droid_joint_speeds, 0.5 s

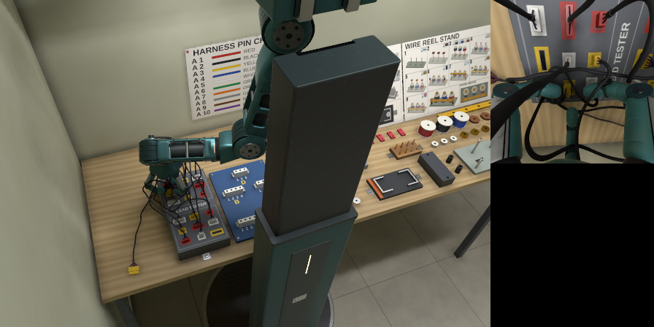R joints -71 5 83 -36 -98 -80, 234 271 850, -6 0 -100, -85 53 5, 36, tips 0 -26 137, 23 13 136, -23 13 137. Torso joints 828. Base. Camera -630 386 1924, 61 -26 -75, -38 -93 2

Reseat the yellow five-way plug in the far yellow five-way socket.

[0.01, 0.02, -0.10, 0.00, 0.07, 0.03, 0.75, 0.000, -0.002, 0.001, 0.000, 0.000, 0.000, 0.000, 0.000, 0.000, 0.000, 0.000, 0.000, 0.000]
